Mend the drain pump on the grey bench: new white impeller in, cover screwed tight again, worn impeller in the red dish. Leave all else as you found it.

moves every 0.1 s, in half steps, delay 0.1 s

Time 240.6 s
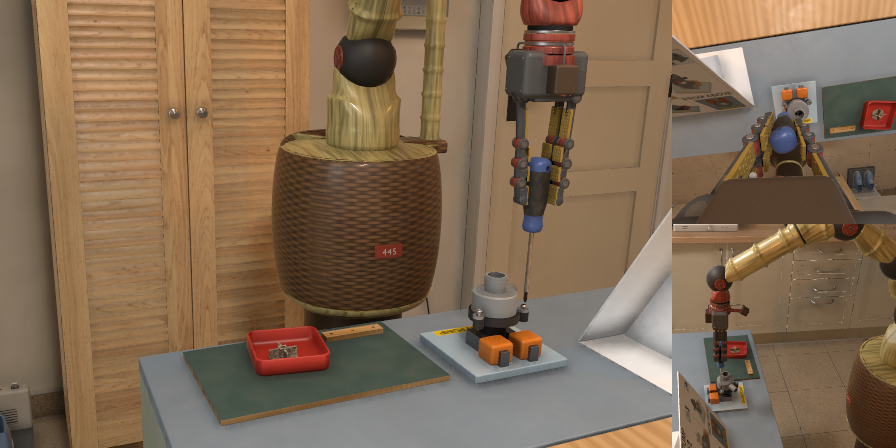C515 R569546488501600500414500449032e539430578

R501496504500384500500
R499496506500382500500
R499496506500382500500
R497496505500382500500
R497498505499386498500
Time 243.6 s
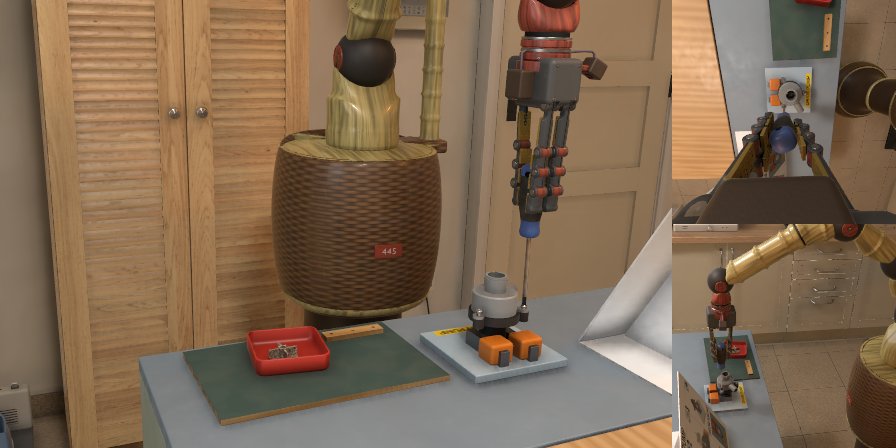C515 R568548489499600500480500598032e539431577

R499504506497618500500
R499504506497618500500
R501504504500612500500
R500504503500584500500
R498504501500552500500
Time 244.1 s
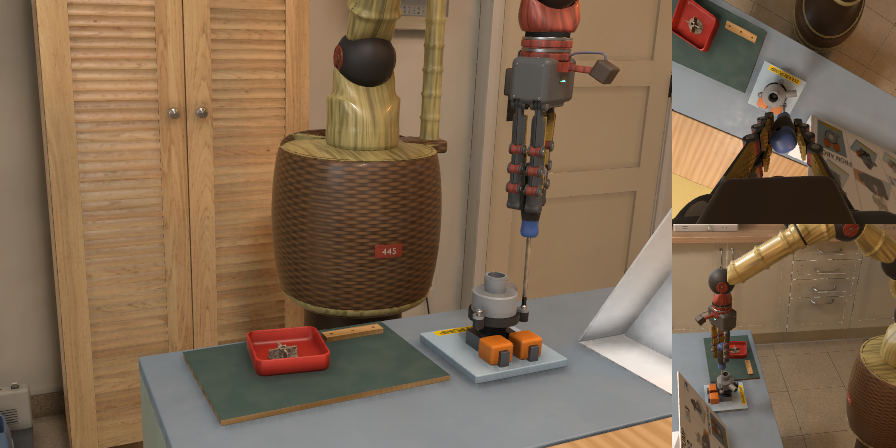C515 R568548490499600501575500566032e539431578

R497504502499526498500
hold
hold
hold
R498496501
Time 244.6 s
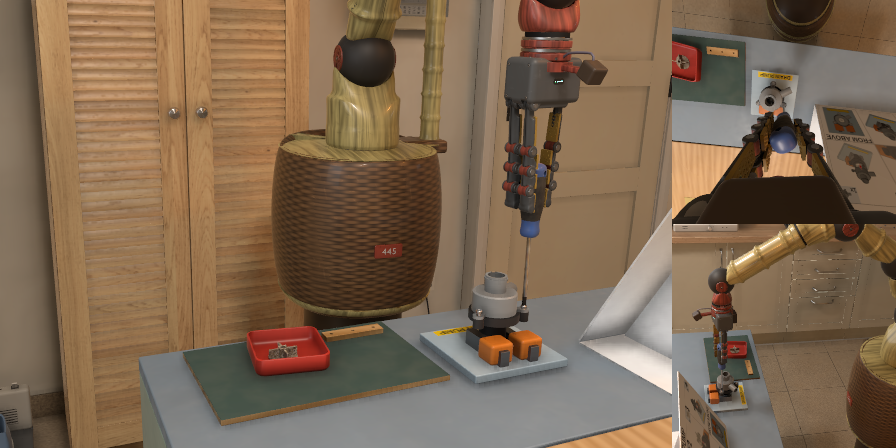C515 R568548490500600500585500553032e539430578

R498488501498496501500
R498484501498478501500
R497484502499452498500
R494490502500420500500
R494494499500396500500
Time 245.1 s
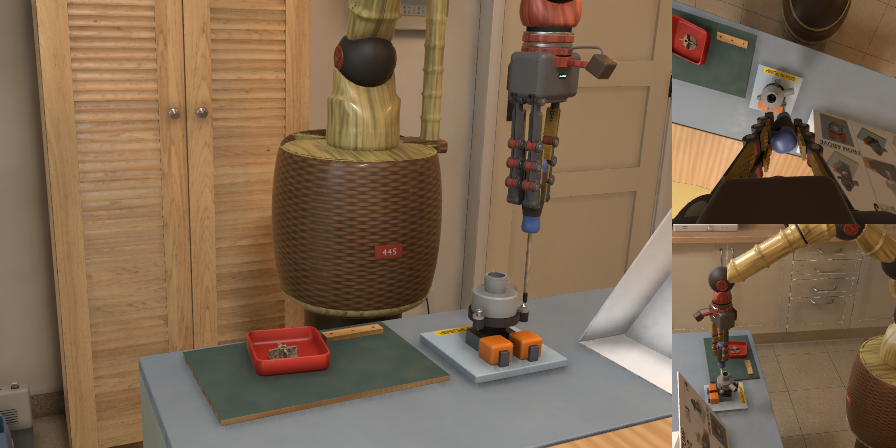C515 R568547490499600500568501574032e539429579

R496496498500386500500
R496496498500384497500
R496496498500384497500
R499496498500384500500
R499496498500382500500
